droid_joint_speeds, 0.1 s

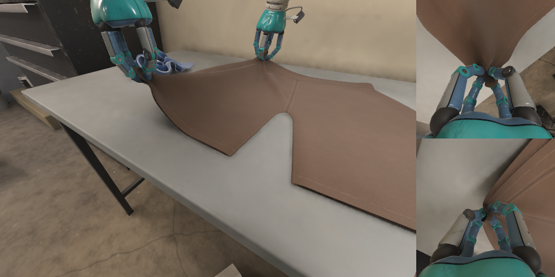R joints 69 66 -66 63 -94 77 73, 580 -492 854, 13 -5 -99, -48 87 -11, 3, tips 0 -2 123, 13 0 122, 0 14 121, -8 0 124. L joints 94 6 -72 52 -86 89 -88, 480 -77 882, -10 -5 -99, -88 -46 11, 3, tips 0 10 122, 11 0 121, 0 -6 123, -10 0 123. Torso joints 378. Base. Head -29 40. Camera 152 -41 978, 67 -37 -64, -48 -88 0

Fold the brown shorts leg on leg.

[-0.05, 0.36, 0.02, 0.64, -0.21, -0.19, 0.36, 1.00, 0.000, 0.000, 0.000, 0.000, 0.000, 0.000, 0.000, 0.000, 0.000, 0.000, 0.000, 0.000, 0.15, 0.02, 0.18, 0.01, 0.22, 0.21, 0.07, 1.00, 0.000, 0.000, 0.000, 0.000, 0.000, 0.000, 0.000, 0.000, 0.000, 0.000, 0.000, 0.000, 0.000, 0.000, 0.000, 0.00, 0.00, 0.00]
